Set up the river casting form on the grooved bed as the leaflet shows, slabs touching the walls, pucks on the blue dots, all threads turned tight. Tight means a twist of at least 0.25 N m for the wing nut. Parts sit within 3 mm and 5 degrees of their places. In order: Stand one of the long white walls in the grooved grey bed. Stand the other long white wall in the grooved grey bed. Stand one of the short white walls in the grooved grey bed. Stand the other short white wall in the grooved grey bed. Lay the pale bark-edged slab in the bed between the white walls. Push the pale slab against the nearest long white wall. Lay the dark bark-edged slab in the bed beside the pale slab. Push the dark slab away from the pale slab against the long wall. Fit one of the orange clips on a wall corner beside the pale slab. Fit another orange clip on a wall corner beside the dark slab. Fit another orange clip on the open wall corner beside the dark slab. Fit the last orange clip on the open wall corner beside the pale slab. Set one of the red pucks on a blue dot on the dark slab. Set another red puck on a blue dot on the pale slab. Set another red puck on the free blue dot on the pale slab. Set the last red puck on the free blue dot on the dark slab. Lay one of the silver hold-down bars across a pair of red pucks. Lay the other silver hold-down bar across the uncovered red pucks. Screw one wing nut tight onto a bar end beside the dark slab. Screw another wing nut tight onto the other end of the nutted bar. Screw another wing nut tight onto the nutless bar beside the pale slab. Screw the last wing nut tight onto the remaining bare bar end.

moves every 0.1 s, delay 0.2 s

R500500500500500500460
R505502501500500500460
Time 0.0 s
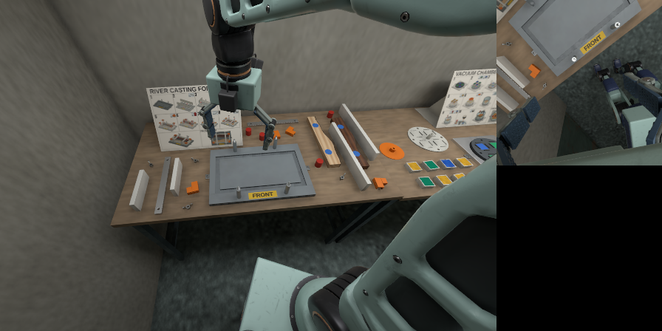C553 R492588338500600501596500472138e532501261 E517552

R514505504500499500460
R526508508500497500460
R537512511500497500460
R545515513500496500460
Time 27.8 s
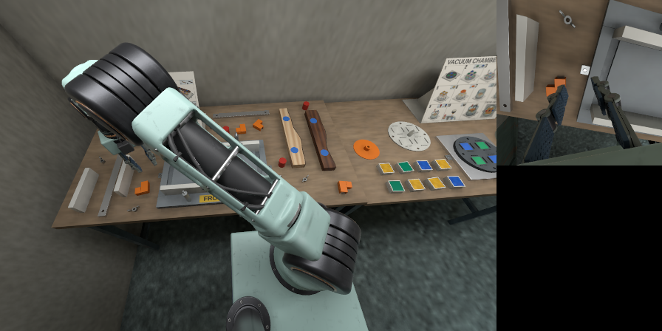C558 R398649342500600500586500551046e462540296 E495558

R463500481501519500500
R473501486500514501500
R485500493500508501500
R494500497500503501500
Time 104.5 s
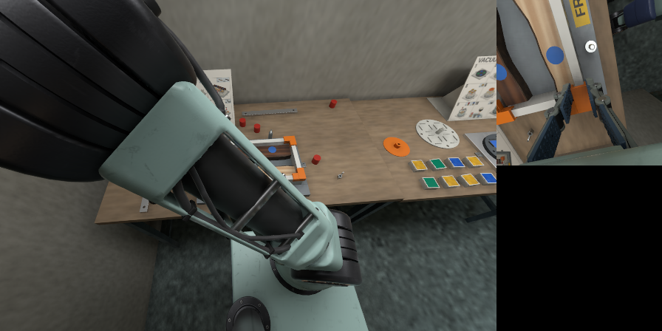C558 R463652329500600500509500400026e477516273 E495558

hold
R499502500
R499505500
R500507500
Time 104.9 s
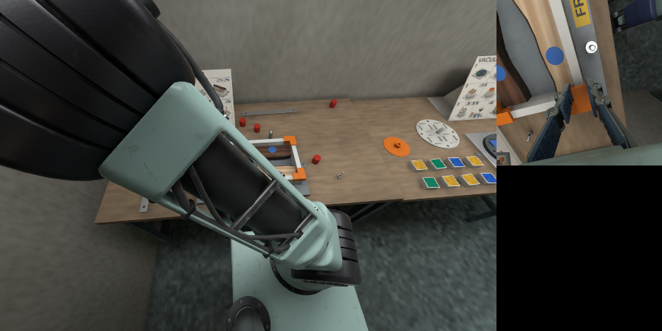C558 R463652329500600500509500400026e477516273 E495558

R500508500
R500510500
R500510500
R500506500
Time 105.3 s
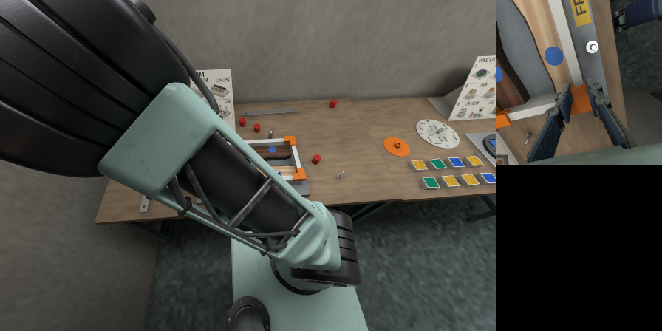C558 R463655329500600500509500400026e475518275 E495558

hold
hold
R500501500500500500524
hold
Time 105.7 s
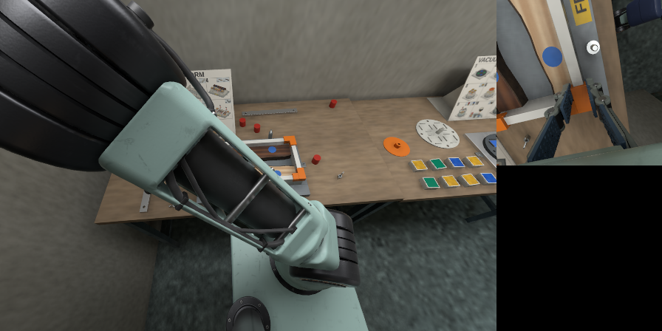C558 R463657329500600500509500400026e474518275 E495558

hold
hold
hold
hold
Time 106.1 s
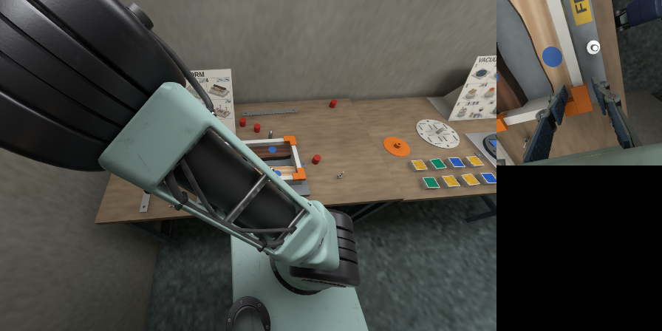C558 R463657329500600500509500400051e474518275 E495558

R500495500
R500486501
R505481509500495500500
R513480523500488500500
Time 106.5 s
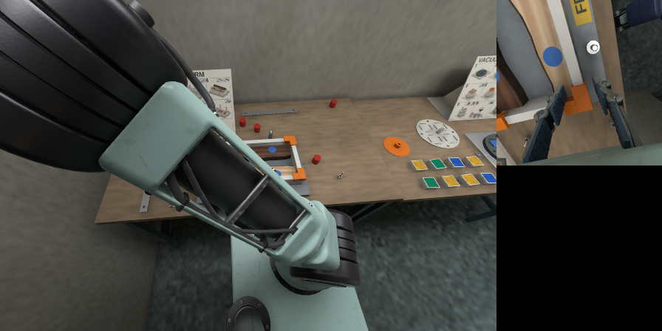C558 R463656329500600500509500400050e475518275 E495558

R520485536500481500500
R524494544500476500500
R527499550500473500500
R529500552500473500500
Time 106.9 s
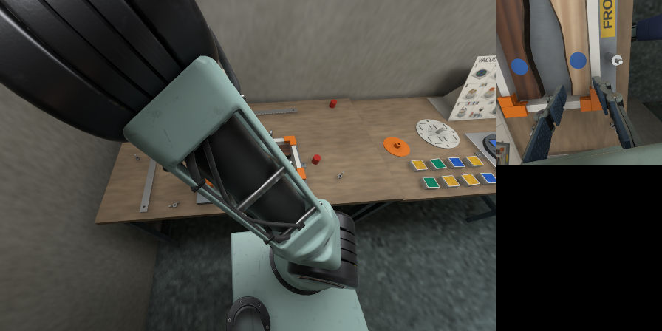C558 R471648343499600500535501406050e481515283 E495558

R528500550500473500500e509510538
R527499549501473500500e510511536
R527500548501473500500e514512536
R528499549500473500500e516514536
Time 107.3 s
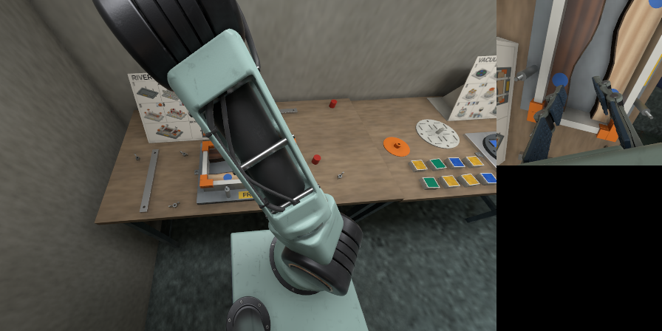C558 R483648365500600500569500428050e485519300 E495558

R527499550500473500500
R527500550501473500500
R527500549501473501500
R527499549501473501500
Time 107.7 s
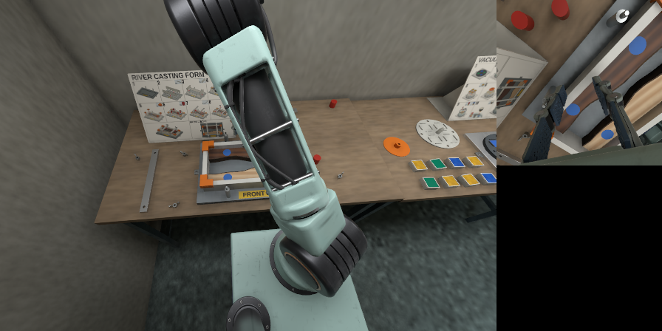C558 R495648387500600500592500462050e493526316 E495558

R527500548501474500500
R524503543501477500500
R518507533501482500500
R510513518501490500500
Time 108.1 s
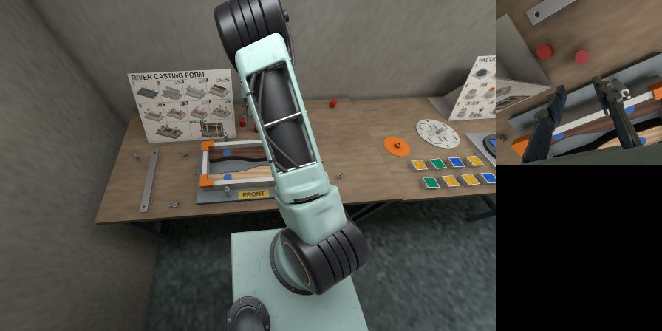C558 R507648408500600500600500500050e503537331 E495558

R502513506
hold
R500501500
hold
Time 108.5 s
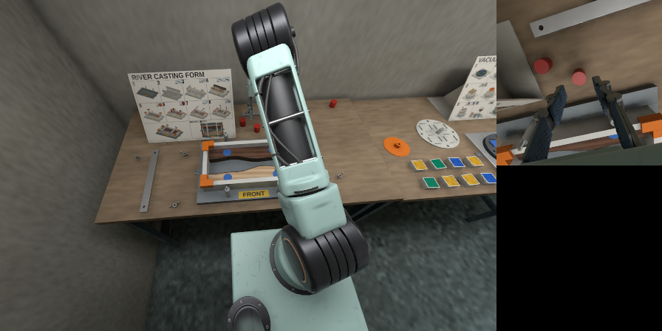C558 R509652413500600500600500509050e506541335 E495558

hold
R499510500500500500504
R500520500
R500530500e496516508
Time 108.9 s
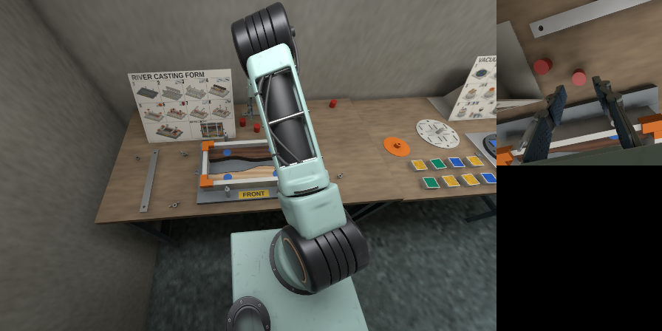C558 R509653413500600501600500509051e505542336 E495558

R500533500
R499528500
R500519500
R500509500
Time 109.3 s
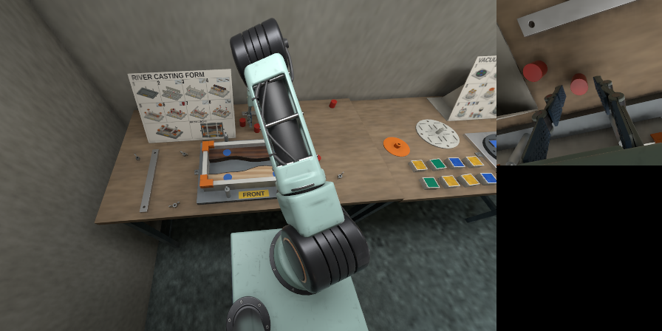C558 R509667413500600500600500509054e504549339 E495558

hold
hold
hold
R500499500500500500460
R500500500500500500460
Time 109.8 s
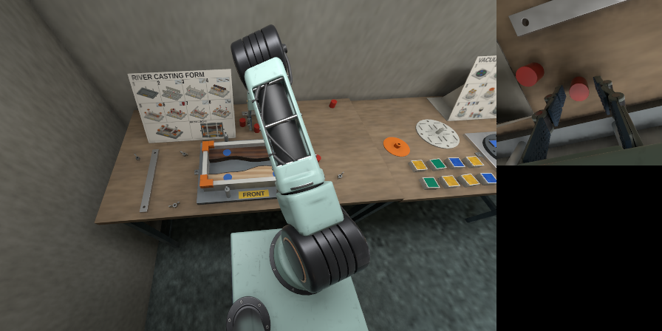C558 R509669413500600500600500509054e504551340 E495558

R500500500500500500460
R500500500500500500460
R500500500500500500465
hold
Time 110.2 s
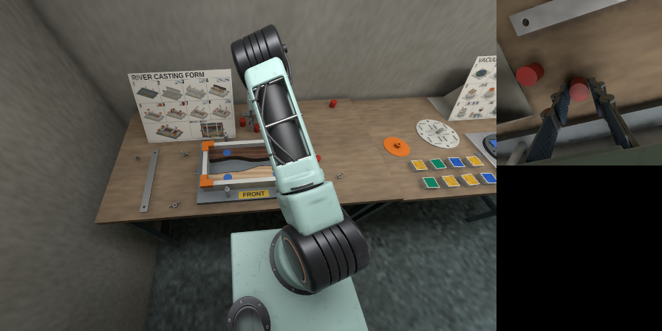C558 R509669413500600500600500509031e504550340 E495558

hold
hold
R500494500
R500484500
